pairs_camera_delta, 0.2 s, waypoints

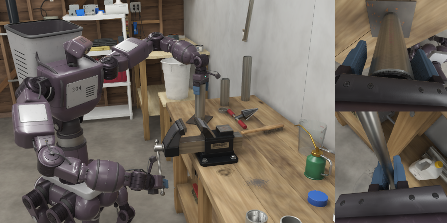R -17 326 1479, 62 25 75, 79 -24 -57, 13. L 192 -122 1913, 3 93 36, -58 31 -75, 83. Camera 1613, -3 -93 -36

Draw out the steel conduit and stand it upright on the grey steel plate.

R: position x=-7 y=+2 z=+48 rotation rx=+17.0 ry=-1.2 rz=+2.5 grip=-13 | L: position x=-1 y=-7 z=-3 rotation rx=-0.1 ry=+0.0 rz=-0.1 grip=+11
